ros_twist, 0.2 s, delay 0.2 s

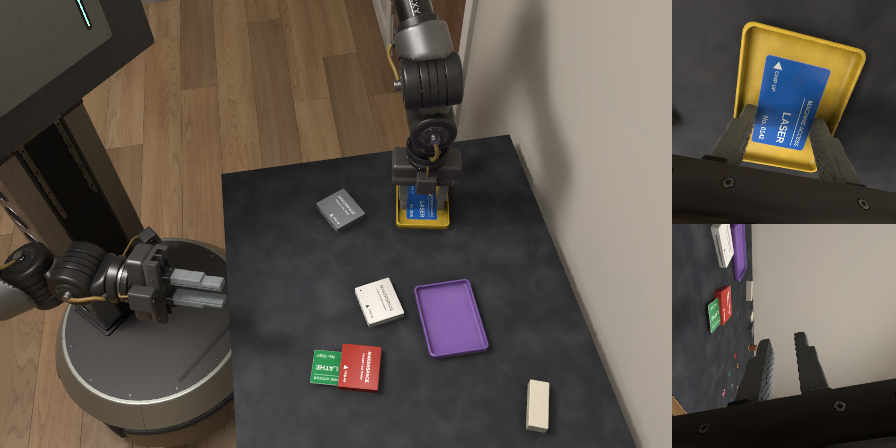R 450 -66 132, 89 45 0, -15 31 94, 22. L 564 320 16, 0 0 -100, 84 55 0, 53. Camera 894 -315 955, -37 44 -82, 80 60 -4

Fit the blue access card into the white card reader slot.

right_twist: {linear: {x: 0.000, y: 0.000, z: 0.000}, angular: {x: 0.00, y: 0.00, z: 0.00}}
right_gripper: {position: 0.022}
left_twist: {linear: {x: -0.003, y: 0.000, z: 0.055}, angular: {x: 0.00, y: 0.00, z: 0.00}}
left_gripper: {position: 0.048}
